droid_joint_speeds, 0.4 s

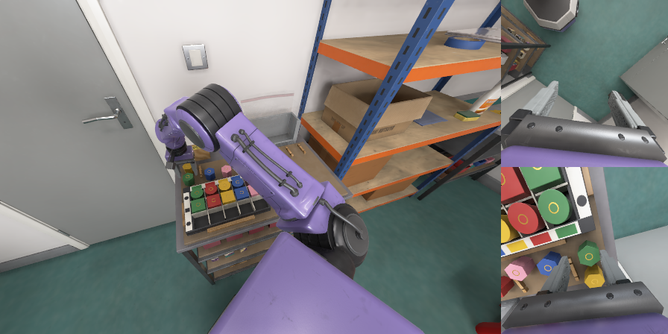R joints 126 -6 -9 73 31 -65 47, 607 -255 848, -1 0 -100, 62 79 -1, 57. L joints 165 -14 -38 98 49 -94 -12, 430 402 1100, 0 0 -100, 0 100 0, 94. Torso joints 663. Base. Head -50 47. Camera 102 -62 1379, 44 -53 -73, -77 -64 0

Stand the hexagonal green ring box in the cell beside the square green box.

[-0.04, 0.01, 0.01, -0.03, 0.00, 0.01, -0.01, 0.40, 0.00, 0.00, 0.00, 0.00, 0.00, 0.00, 0.00, 0.00, 0.000, 0.000, 0.000, 0.000, 0.00, 0.00]
